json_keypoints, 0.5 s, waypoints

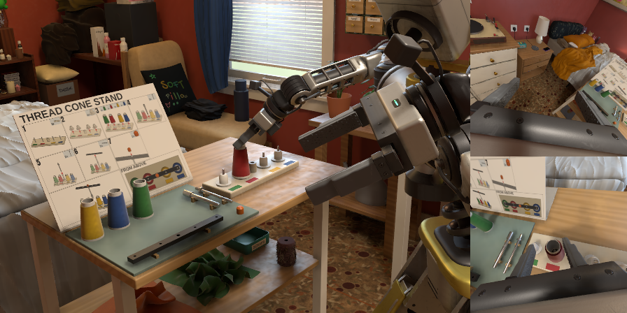R 390 -473 928, 68 -22 -70, -29 -96 1, 54. L 298 381 1184, 88 -9 -46, -3 -99 12, 110. Base. Camera 371 958 1407, 2 -94 -34, -100 -1 -4
{"right": {"points": [308.0, -446.8, 1012.6, 400.3, -437.5, 928.0, 378.7, -507.9, 928.8]}, "left": {"points": [192.3, 391.4, 1239.1, 296.1, 316.6, 1191.8, 300.3, 445.5, 1175.7]}, "base": [0.0, 0.0, 0.000]}

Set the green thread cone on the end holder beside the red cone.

{"right": {"points": [380.9, -390.5, 1023.9, 472.1, -364.7, 939.7, 458.5, -445.2, 939.8]}, "left": {"points": [192.7, 391.4, 1239.1, 296.5, 316.6, 1191.6, 300.8, 445.5, 1175.6]}, "base": [0.0, 0.1, 0.000]}
